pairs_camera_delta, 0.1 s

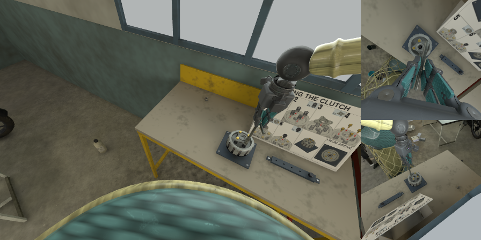R 303 -2 582, 1 63 78, 99 12 -11, 13. Base. Camera 728, 0 -64 -77

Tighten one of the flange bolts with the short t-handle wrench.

position x=+1 y=+0 z=+0 rotation rx=+0.0 ry=+17.1 rz=+20.9 grip=-13 | base forward=+0 left=+0 turn_left=+0.0
